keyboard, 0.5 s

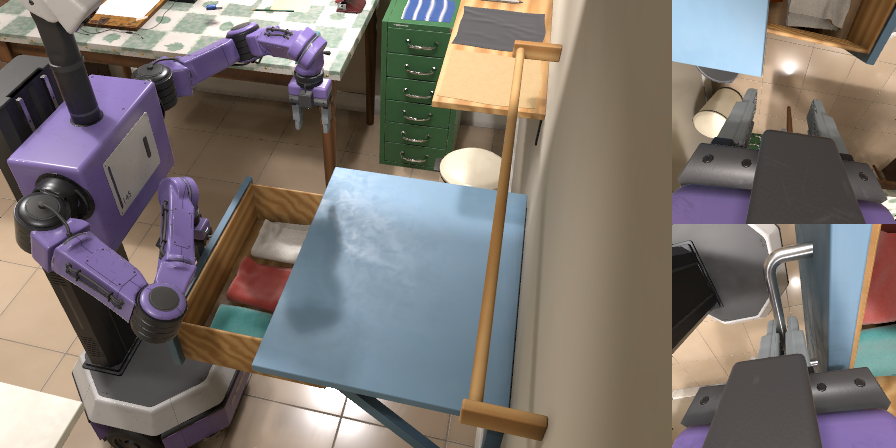R -381 1160 1089, 2 100 0, 97 -2 -25, 10. L -87 933 1321, 0 100 0, -97 0 26, 61. Base. Camera 1865, -2 70 72, 100 3 0

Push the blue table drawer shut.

R> d34 r1 s9 k1 l4 x3
